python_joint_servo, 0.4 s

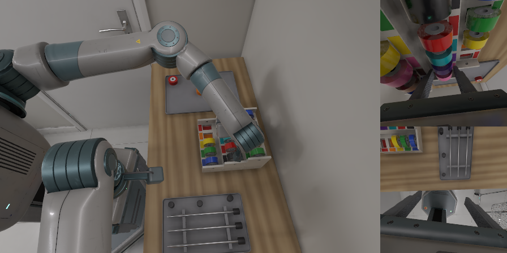R joints 98 17 -79 119 -77 98 -76, 442 -5 1061, 0 0 -100, 0 -100 0, 128. L joints 93 23 -115 73 79 -103 -30, 687 337 891, -12 64 -76, -98 -19 0, 58. Torso joints 690. Base. Camera 600 -59 1556, -8 47 -88, 99 11 -3
right.servo_j([1.710, 0.302, -1.382, 2.081, -1.343, 1.706, -1.335])
right.gripper.move(0.128)
left.servo_j([1.619, 0.405, -2.004, 1.268, 1.382, -1.797, -0.530])
left.gripper.move(0.058)
torso.move(0.690)
base.move(0.000, 0.000, 0.000)

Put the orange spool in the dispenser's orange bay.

right.servo_j([1.711, 0.302, -1.381, 2.082, -1.342, 1.706, -1.334])
left.servo_j([1.637, 0.418, -1.996, 1.293, 1.389, -1.804, -0.529])
left.gripper.move(0.064)
